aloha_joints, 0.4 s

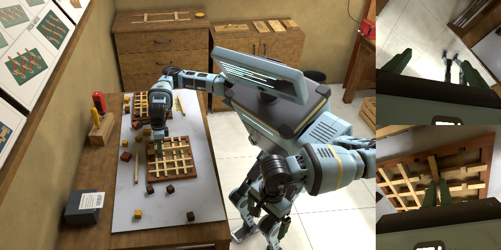R joints 111 66 -81 117 -93 84 78, 471 -304 52, 11 11 -99, -46 -88 -14, 9. L joints 0 133 39 99 127 -86 33, 477 337 252, 0 0 -100, 0 -100 0, 110. Torso joints 380. Base. Camera 956 653 1057, -44 -64 -63, -81 58 -3
[0.008, 2.322, 0.680, 1.727, 2.212, -1.509, 0.569, 1.00, 1.944, 1.153, -1.421, 2.039, -1.622, 1.468, 1.364, 0.08, 0.380, 0.000, 0.000, 0.000]

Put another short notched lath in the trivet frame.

[0.006, 2.325, 0.681, 1.725, 2.213, -1.509, 0.569, 1.00, 1.936, 1.158, -1.424, 2.043, -1.645, 1.456, 1.362, 0.00, 0.379, 0.000, 0.000, 0.000]
